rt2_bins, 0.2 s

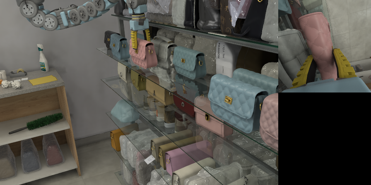R 543 -536 1393, 0 0 -100, -100 0 0, 51. Base. Camera -63 -2020 1712, 34 88 -33, 92 -39 -10

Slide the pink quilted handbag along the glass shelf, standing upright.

0 127 127 124 128 128 128 138 128 128 128
